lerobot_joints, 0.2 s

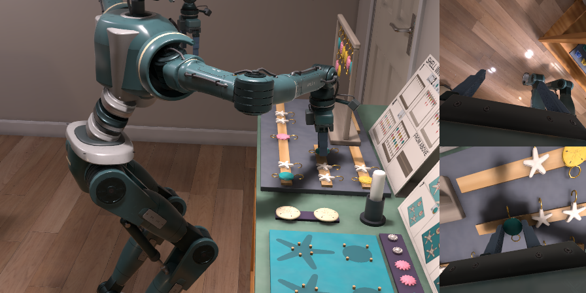R joints 109 78 -113 108 88 -80 -122, 420 -406 55, 10 -2 -99, -47 -88 -3, 38. L joints -4 108 5 111 106 -84 22, 362 431 130, 0 0 -100, 0 -100 0, 110. Torso joints 276. Base. Camera -469 -1621 722, 39 82 -41, 91 -42 2
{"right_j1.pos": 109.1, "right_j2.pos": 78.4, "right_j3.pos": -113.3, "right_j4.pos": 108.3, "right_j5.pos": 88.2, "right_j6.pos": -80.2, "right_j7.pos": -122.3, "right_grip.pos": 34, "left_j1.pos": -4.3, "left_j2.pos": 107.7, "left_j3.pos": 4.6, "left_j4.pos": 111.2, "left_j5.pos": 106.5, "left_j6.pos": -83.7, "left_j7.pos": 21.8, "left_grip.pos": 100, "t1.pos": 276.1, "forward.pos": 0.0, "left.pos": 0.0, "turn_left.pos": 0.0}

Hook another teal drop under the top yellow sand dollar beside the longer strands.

{"right_j1.pos": 111.2, "right_j2.pos": 80.4, "right_j3.pos": -111.2, "right_j4.pos": 115.2, "right_j5.pos": 81.1, "right_j6.pos": -80.4, "right_j7.pos": -116.6, "right_grip.pos": 29, "left_j1.pos": -4.5, "left_j2.pos": 107.7, "left_j3.pos": 4.6, "left_j4.pos": 111.2, "left_j5.pos": 106.5, "left_j6.pos": -83.6, "left_j7.pos": 21.8, "left_grip.pos": 100, "t1.pos": 276.2, "forward.pos": -0.2, "left.pos": -0.1, "turn_left.pos": 0.0}
